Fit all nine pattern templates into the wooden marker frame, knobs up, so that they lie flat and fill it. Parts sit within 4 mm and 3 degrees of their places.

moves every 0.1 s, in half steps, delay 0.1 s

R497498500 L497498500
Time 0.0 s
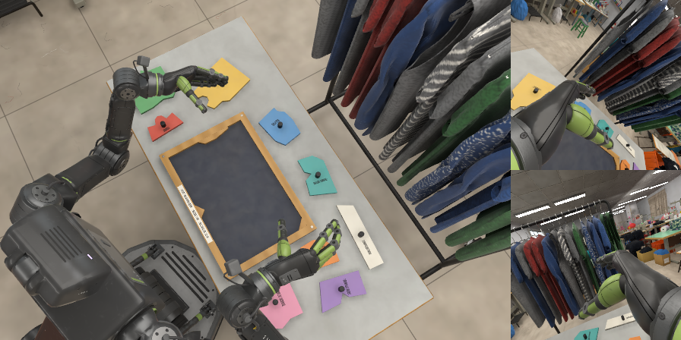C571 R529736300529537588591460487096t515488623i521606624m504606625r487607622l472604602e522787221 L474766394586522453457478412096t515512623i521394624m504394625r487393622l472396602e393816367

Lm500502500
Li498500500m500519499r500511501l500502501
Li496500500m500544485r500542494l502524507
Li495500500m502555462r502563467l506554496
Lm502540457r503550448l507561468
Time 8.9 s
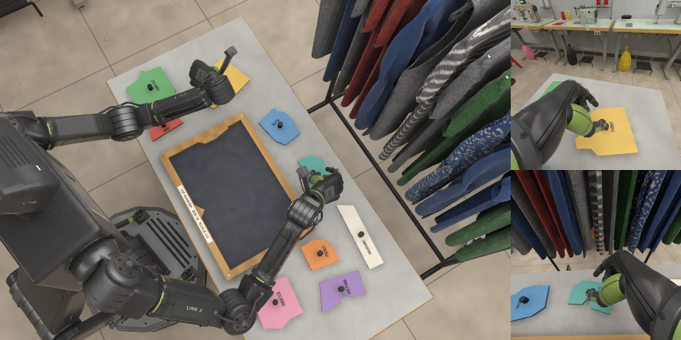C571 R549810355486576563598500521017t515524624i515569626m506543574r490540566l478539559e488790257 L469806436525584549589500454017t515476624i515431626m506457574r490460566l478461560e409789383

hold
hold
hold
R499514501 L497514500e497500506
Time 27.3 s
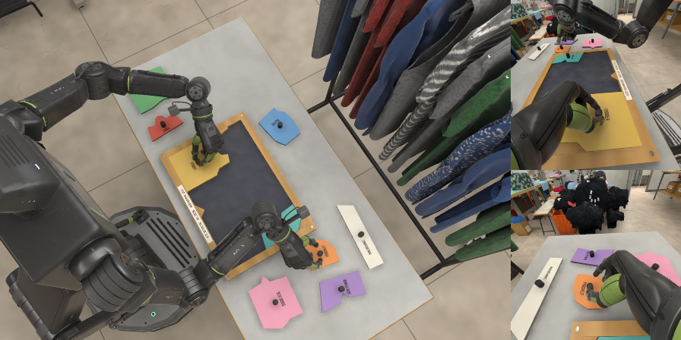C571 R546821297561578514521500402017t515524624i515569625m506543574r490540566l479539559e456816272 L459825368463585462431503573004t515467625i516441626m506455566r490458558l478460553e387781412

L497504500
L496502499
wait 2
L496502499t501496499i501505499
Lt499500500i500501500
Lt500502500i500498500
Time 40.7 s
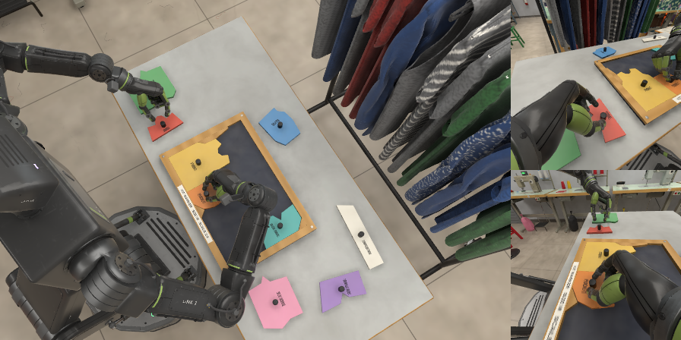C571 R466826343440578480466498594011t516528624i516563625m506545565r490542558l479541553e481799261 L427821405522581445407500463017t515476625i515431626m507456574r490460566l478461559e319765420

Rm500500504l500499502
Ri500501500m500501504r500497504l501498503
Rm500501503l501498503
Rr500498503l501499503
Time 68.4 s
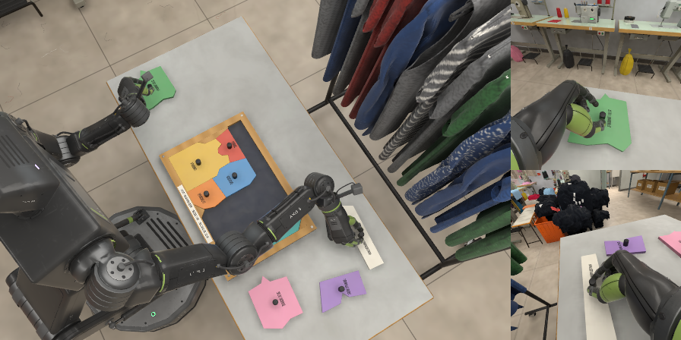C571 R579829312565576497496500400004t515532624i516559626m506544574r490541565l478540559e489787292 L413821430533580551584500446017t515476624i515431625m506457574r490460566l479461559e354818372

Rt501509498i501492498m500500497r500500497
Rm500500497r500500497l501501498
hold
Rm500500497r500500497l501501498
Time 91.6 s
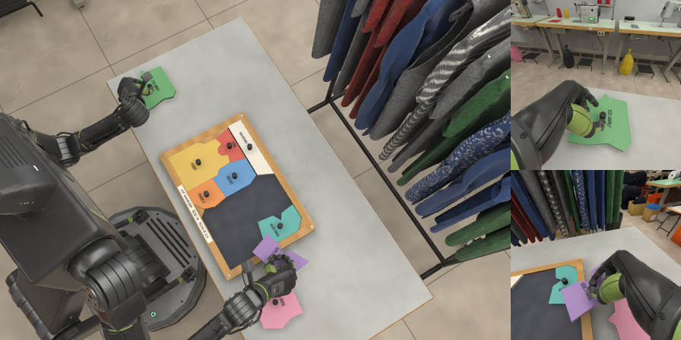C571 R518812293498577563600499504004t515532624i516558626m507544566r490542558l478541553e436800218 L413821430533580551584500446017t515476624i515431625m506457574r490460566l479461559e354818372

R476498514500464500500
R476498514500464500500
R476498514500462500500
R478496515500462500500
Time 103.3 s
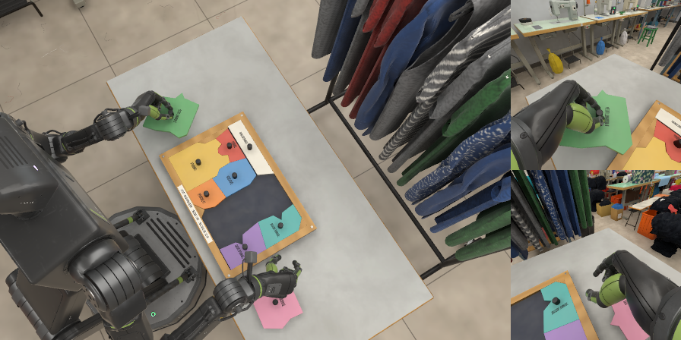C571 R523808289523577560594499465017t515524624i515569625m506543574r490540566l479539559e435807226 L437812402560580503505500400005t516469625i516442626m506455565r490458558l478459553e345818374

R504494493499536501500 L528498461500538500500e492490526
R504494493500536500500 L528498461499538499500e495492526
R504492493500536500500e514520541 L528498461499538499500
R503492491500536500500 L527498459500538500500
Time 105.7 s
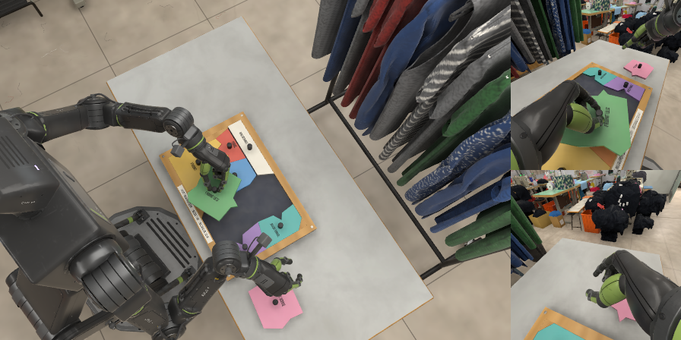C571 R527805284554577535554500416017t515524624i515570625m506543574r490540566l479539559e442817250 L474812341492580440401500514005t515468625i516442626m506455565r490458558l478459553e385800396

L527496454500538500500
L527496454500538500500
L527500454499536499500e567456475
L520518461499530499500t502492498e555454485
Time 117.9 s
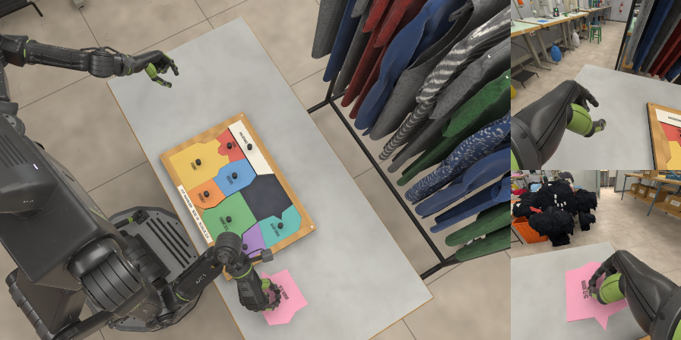C571 R516813268559580501501500400004t515532624i516558626m507544565r490541559l478541553e436819259 L436806431559577475460501408017t515476625i515431626m507457574r490460566l479461560e322760423

R514498529500464500500 L475492553500472500500
R517498529500462500500 L482494540500480500500
R517498529500462500500 L488496527500486500500
R517498529501462499500 L492496517500490500500
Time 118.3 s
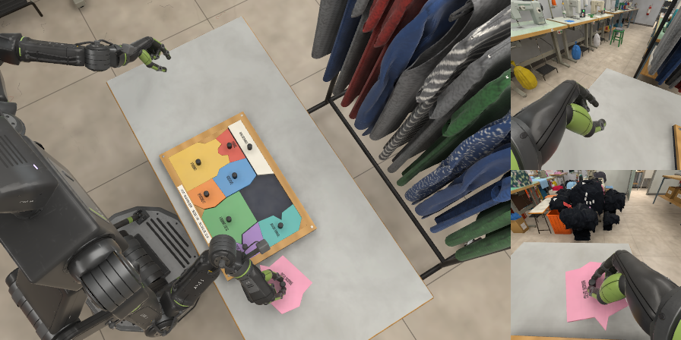C571 R520812275557581517529500404004t515532624i516558626m507544565r490541559l478541553e436818254 L431805443563576487480500402017t515476625i515431626m507457574r490460566l479461560e319758422

R517498529501462499500e505492469
R515498531500462500500e509490467
R517498529500464500500e510488469
R517498529503464500500e512486470
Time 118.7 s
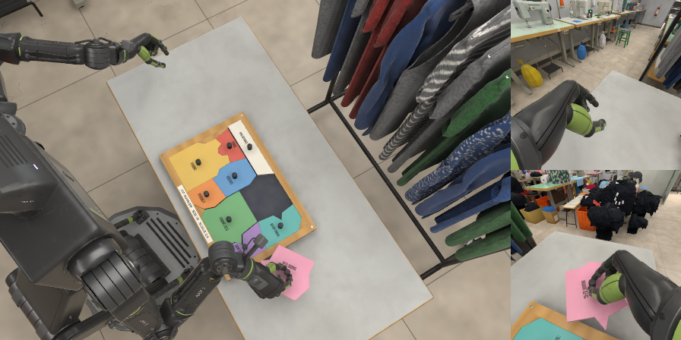C571 R523812283549581532555499417004t515532624i516558626m507544565r490541559l478541553e437817247 L430805446564576489484500401017t515476625i515431626m507457574r490460566l479461560e319759422

R515498531501462501500
R512496531500462500500 L499498499
R511496529501462499500
R507498528501462499500
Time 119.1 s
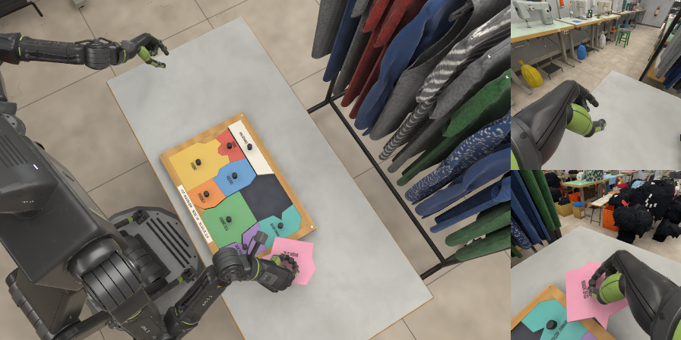C571 R526812291538581545577500436004t515532624i516558626m507544565r490541559l478541553e440814241 L430805446564576489484500401017t515476625i515431626m507457574r490460566l479461560e319758422

R502498527500462500500
R501498525500464500500e517478464
R498498526501464499500e517476464
R494498527501462499500
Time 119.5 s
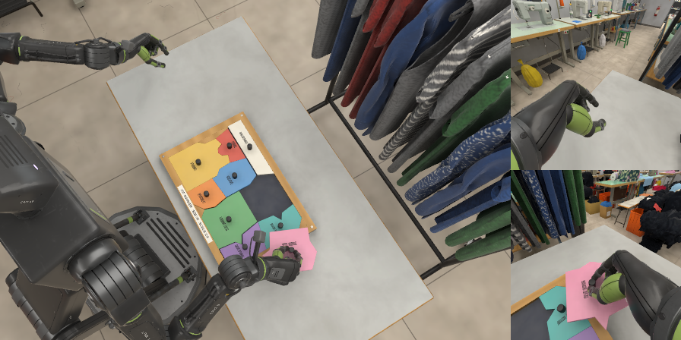C571 R527812298524581554592500460004t515532624i516558626m507544565r490541559l478541553e444810234 L430805446564576489484500401017t515476625i515431626m507457574r490460566l479461560e319758422

R492496526501462501500
R492496526501464501500
R492498526500464500500
R491498527500462500500t502507499r500501499l500500499
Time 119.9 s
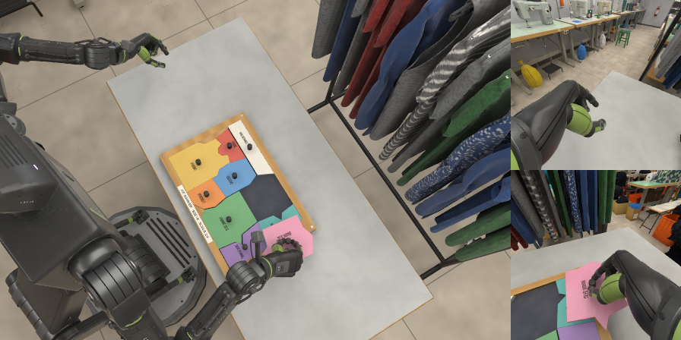C571 R525812304507581559599500488004t515532624i516558626m507544565r490541559l478541553e448805228 L430805446564576490484500401017t515476625i515431626m507457574r490460566l479461560e319758422

R492498526500462500500
R494496527501464499500
R493496529501464499500
R491498527500462500500
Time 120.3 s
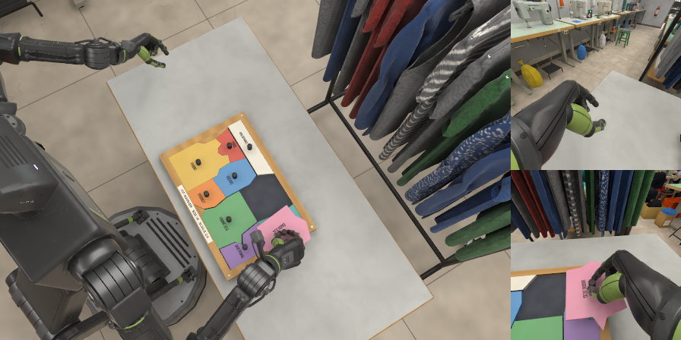C571 R523812310491581558599500516004t516532625i516558626m507544565r490542558l478541552e455799224 L430805446564576490484500401017t515476625i515431626m507457574r490460566l479461560e319758422

R491498527501462501500
R493496529501464501500
R493496529500464500500
R493496529500462500500
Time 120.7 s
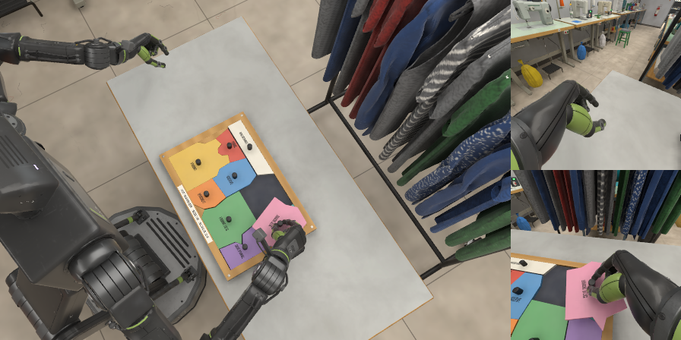C571 R520812317474581553590500544004t516532625i516558626m507544565r490542558l478541552e464793223 L430805446564576490484500401017t515476625i515431626m507457574r490460566l479461560e319758422

R491496530500462500500
R490496529501464499500
R490496529501464499500
R491498530500464500500
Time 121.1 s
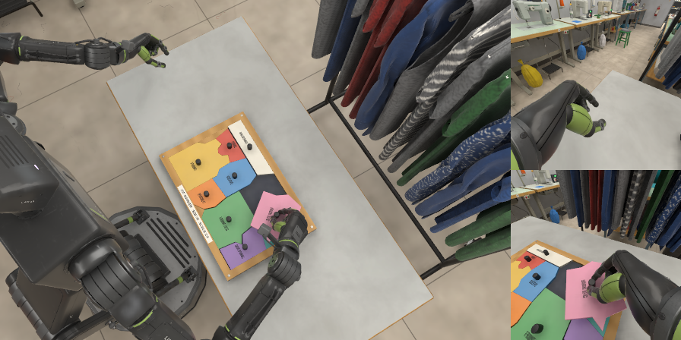C571 R518812323460581543574500568004t516532625i516558626m507544565r490542558l478541552e473790228 L430805446564576490484500401017t515476625i515431626m507457574r490460566l479461560e319758422

R491496530500462500500
R490496529500462500500
R490496529501464501500
R490496531501464501500 L499498499
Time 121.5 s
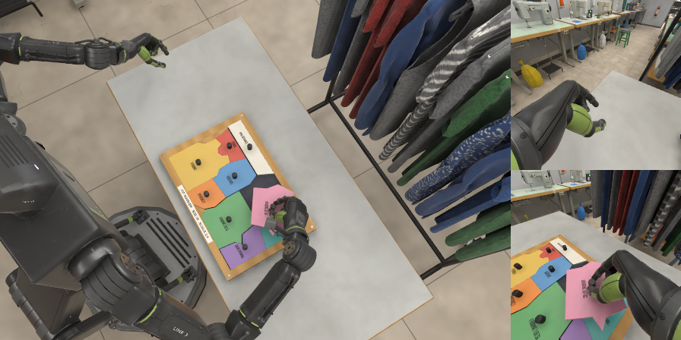C571 R516812329449581530551500586004t516532625i516558626m507544565r490542558l478541552e480790238 L430805446564576490484500401017t515476625i515431626m507457574r490460566l479461560e319758422

R490496531500464500500
R488498530499464499500
R488498530501462499500
R490500529501464499500
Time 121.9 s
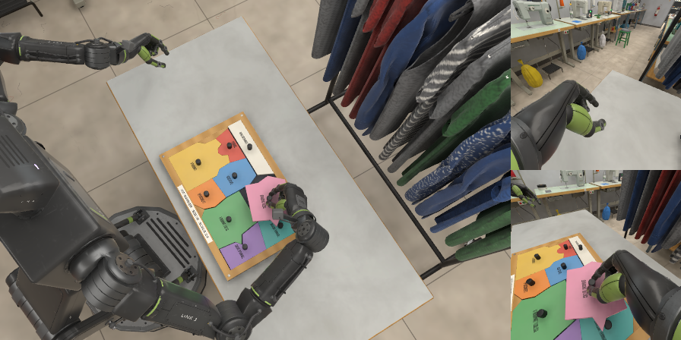C571 R513812336443581514525501597004t516532625i516558626m507544565r490542558l478541552e487790251 L430805446564576490484500401017t515476625i515431626m507457574r490460566l479461560e319758422

R491518524500472500500
R493538516500480500500
R496540507
R497528500
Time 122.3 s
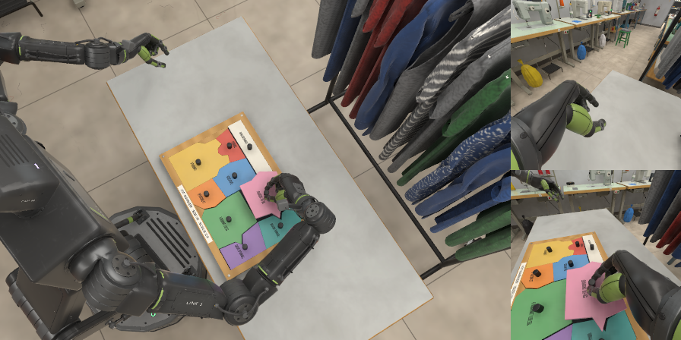C571 R511817341441581502503500600004t516532625i516558626m507544565r490542558l478541552e490790263 L430805446564576489484500401017t515476625i515431626m507457574r490460566l479461560e319758422

R497514497500500500500
R499506499
hold
hold
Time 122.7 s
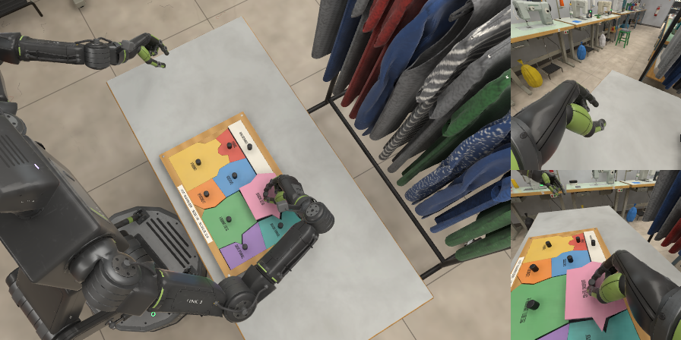C571 R511822341441580501501500600004t516532625i516558626m507544565r490542558l478541552e489791264 L430805446564576489484500401017t515476625i515431626m507457574r490460566l479461560e319758422

hold
R501500499500496500500
R501502499501494501500
R501500499
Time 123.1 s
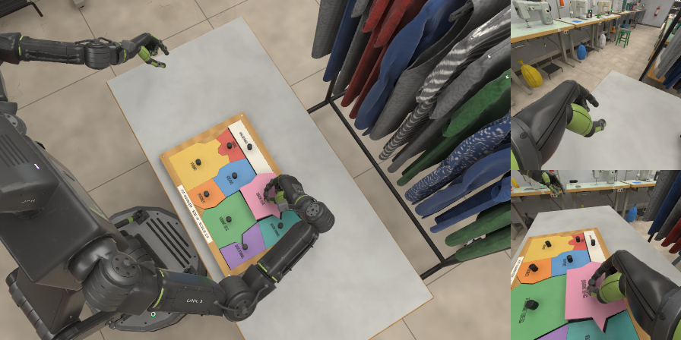C571 R511822341441581500500500600004t516532625i516558626m507544565r490542558l478541552e489791265 L430805446564576489484500401017t515476625i515431626m507457574r490460566l479461560e319758422

R501500499t500508498
hold
hold
R499498499
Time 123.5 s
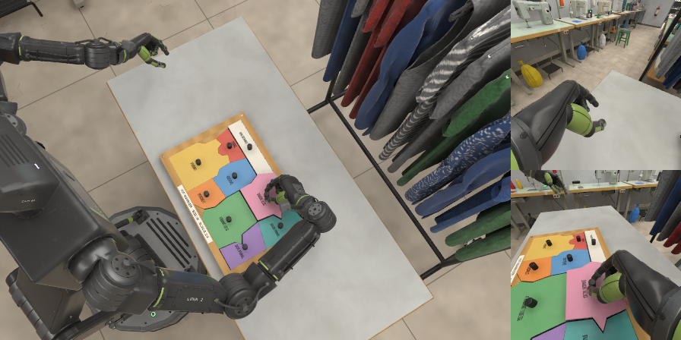C571 R512823342440580500499500600004t515532625i516559626m507544565r490542558l478541552e489790266 L430805446564576489484500401017t515476625i515431626m507457574r490460566l479461560e319758422

hold
hold
hold
R497498497497500500500
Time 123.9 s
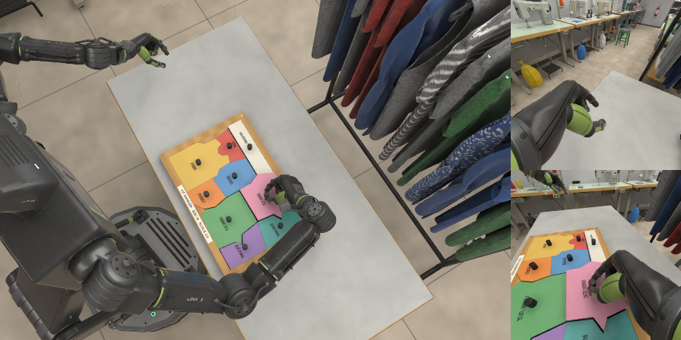C571 R512823342440580500499500600004t515532625i516559626m507544565r490542558l478541552e489790266 L430805446564576489484500401017t515476625i515431626m507457574r490460566l479461560e319758422

R497500497496502502500
R499502499
R499504499
R499504499
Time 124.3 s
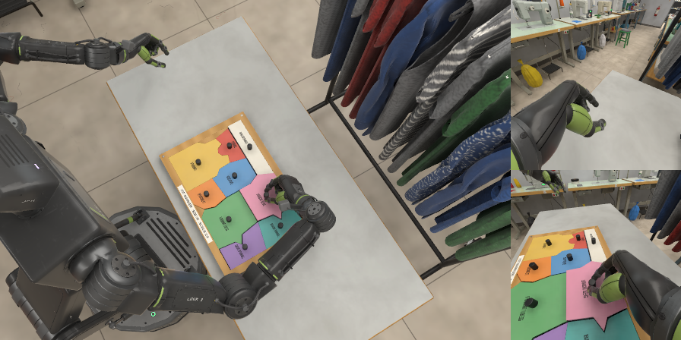C571 R511823341440580499500502600004t515532625i516559626m507544565r490542558l478541552e489791266 L430805446564576489484500401017t515476625i515431626m507457574r490460566l479461560e319758422

R499504499
R501502499
R504500496
R504500496
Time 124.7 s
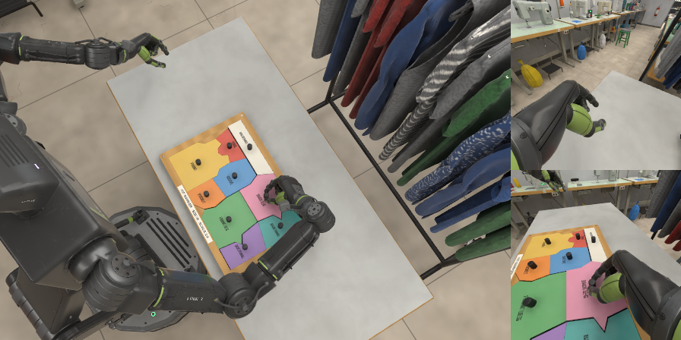C571 R511825341440580499500502600004t515532625i516559626m507544565r490542558l478541552e489791266 L430805446564576489484500401017t515476625i515431626m507457574r490460566l479461560e319758422

R503502497
R501504499
R500504497
R500502497
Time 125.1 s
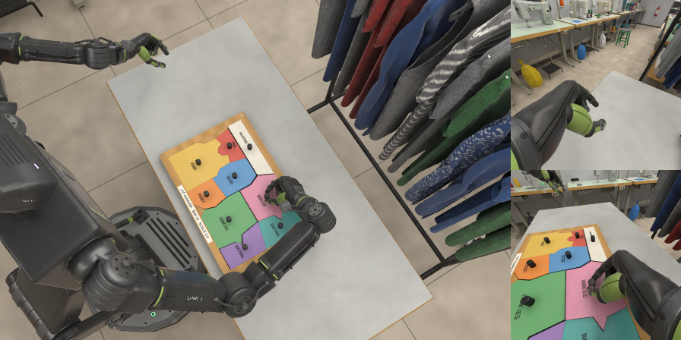C571 R512826341440580499500502600004t516532625i516559626m507544565r490542558l478541552e489791267 L430805446564576489484500401017t515476625i515431626m507457574r490460566l479461560e319758422

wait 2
R499500499t500504499i500497499
Rt499500500i500500501
Rt500498500i500502500
Rt500496500i500504500
Rt500494500i499507499m500500502r500500502l500500502
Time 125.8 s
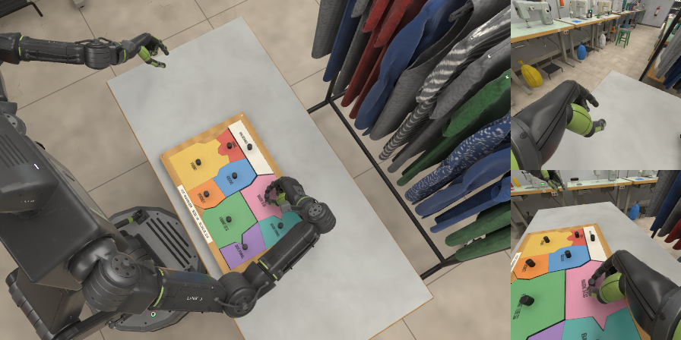C571 R512826341440580499500502600006t516531625i516560626m507544565r490542558l478541552e489791267 L430805446564576489484500401017t515476625i515431626m507457574r490460566l479461560e319758422

Rt500496499m500498504r500500503l501498503
Rt500499500m500498504r500499504l501498503
Ri500501500m500498504r500500504l501498503
Rm500500502r500500502l500500502
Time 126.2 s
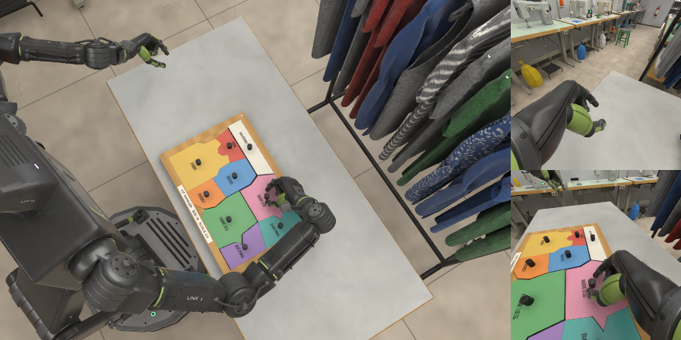C571 R512826341440580499500502600013t516527624i515567626m507542569r490541561l479539556e489791267 L430805446564576489484500401017t515476625i515431626m507457574r490460566l479461560e319758422

Rm500500502r500500502l500500502
Rm500500502r500500502
Ri500499500m500500502l500500502
Rm500501502r500499502
R500488497t499497500i500502500
R500470497
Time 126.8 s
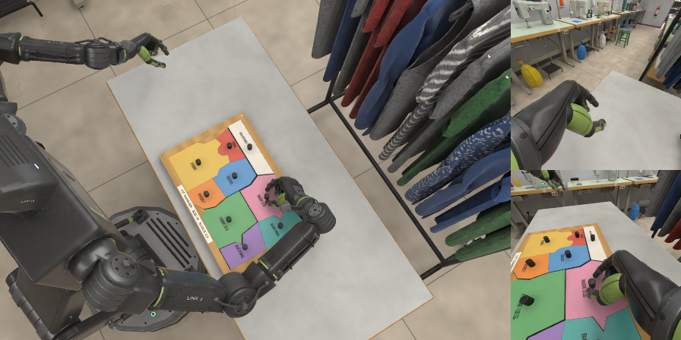C571 R512826341440580499500502600012t516527625i515567626m507542572r490541565l478538559e489791267 L430805446564576489484500401017t515476625i515431626m507457574r490460566l479461560e319758422

R499452483500506500500m499501501
R499442458501514501500
R499448428501524501500
R499466404501532501500
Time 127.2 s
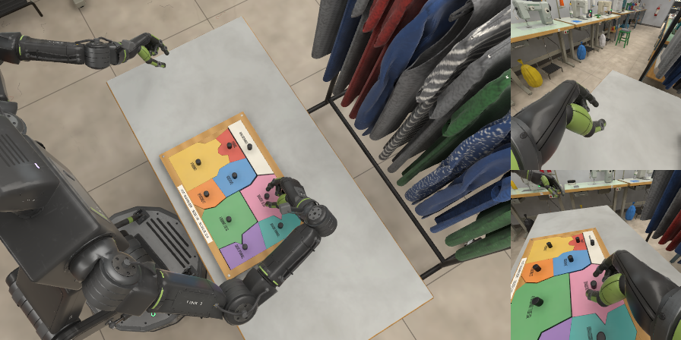C571 R512817337440580502505501600017t515524625i515569626m506543574r490540566l478538559e489790260 L430805446564576489484500401017t515476625i515431626m507457574r490460566l479461560e319758422

R499480392503538503500
R499484392502538504500
R498484397502536504500
R498484400501536501500
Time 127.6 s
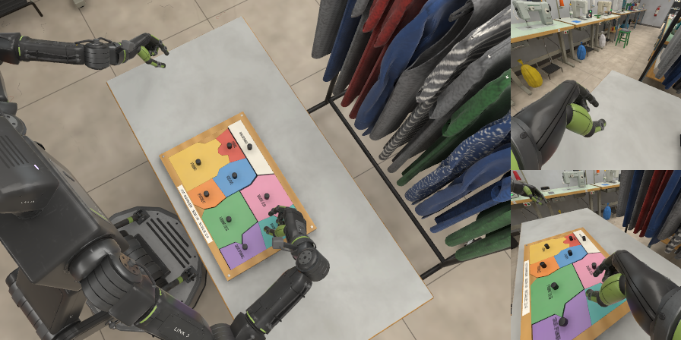C571 R512812316442579519532500595017t515524625i515569626m506543574r490540566l478538559e480787233 L430805446564576489484500401017t515476625i515431626m507457574r490460566l479461560e319758422

R496484398501536501500
R495484397500536503500
R496486395500536503500
R496486395500536503500
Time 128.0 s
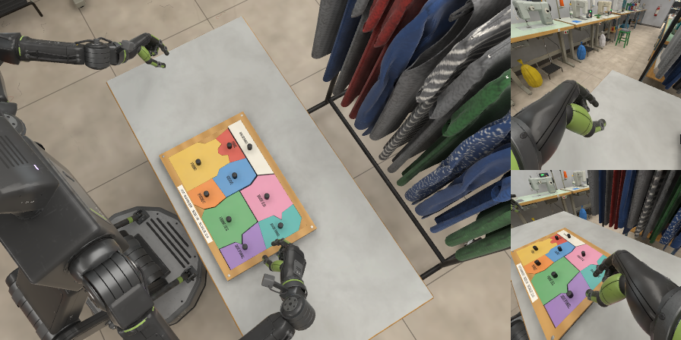C571 R512808294449578536557499582017t515524625i515569626m506543574r490540566l478538559e464783214 L430805446564576489484500401017t515476625i515431626m507457574r490460566l479461560e319758422

R497488407502532504500
R497492427500524503500
R498494452500516503500
R499498472500510503500
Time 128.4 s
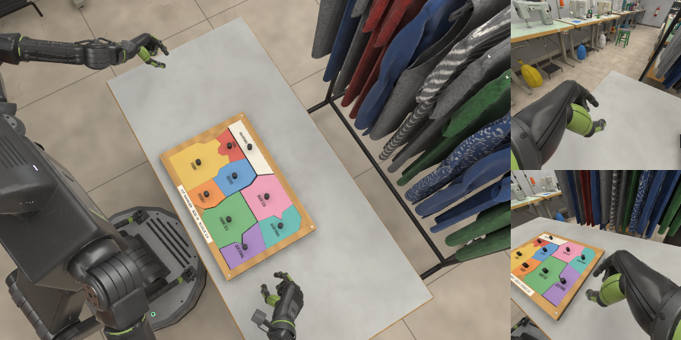C571 R513805275458577548575499566017t515524625i515569626m506543574r490540566l478538559e447785208 L430805445564576490484500401017t515476625i515431626m507457574r490460566l479461560e319758422

R500500486
R498500496500500500500
hold
hold
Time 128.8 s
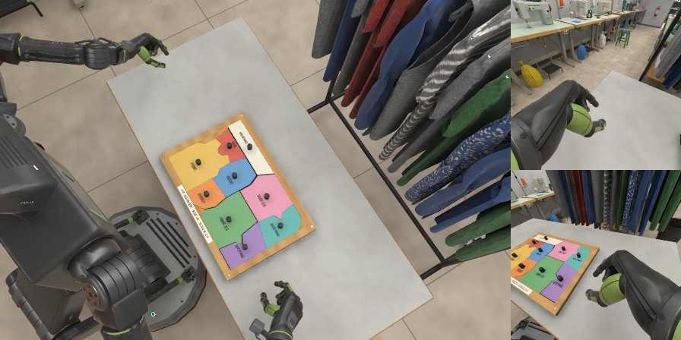C571 R512805270460577550578500563017t515524625i515569626m506543574r490540566l478538559e445786207 L430805446564576490484500401017t515476625i515431626m507457574r490460566l479461560e319758422

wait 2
R501498501
hold
R500500503
hold
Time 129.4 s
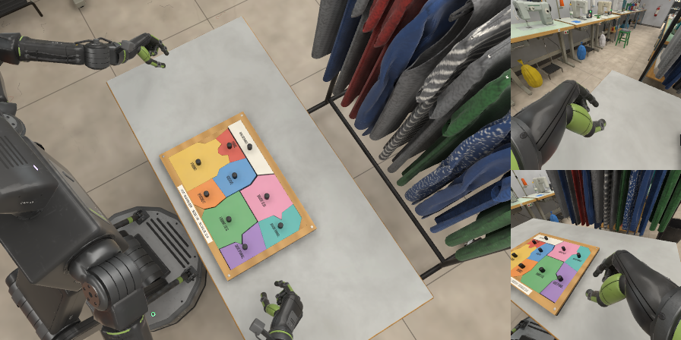C571 R513805271460577550578500563017t515524625i515569626m506543574r490540566l478538559e445786208 L430805446564576490484500401017t515476625i515431626m507457574r490460566l479461560e319758422

hold
hold
hold
hold
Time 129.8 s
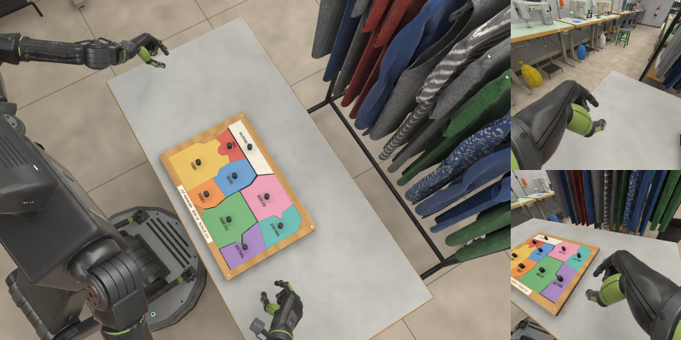C571 R513805271460577550578500563017t515524625i515569626m506543574r490540566l478538559e445786208 L430805446564576490484500401017t515476625i515431626m507457574r490460566l479461560e319758422

hold
hold
hold
hold
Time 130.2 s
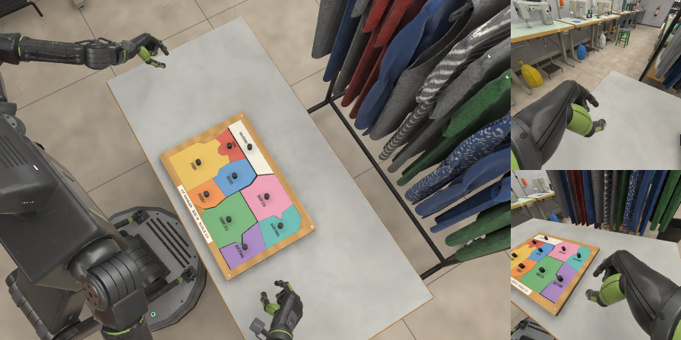C571 R513805271460577550578500563017t515524625i515569626m506543574r490540566l478538559e445786208 L430805446564576490484500401017t515476625i515431626m507457574r490460566l479461560e319758422

done
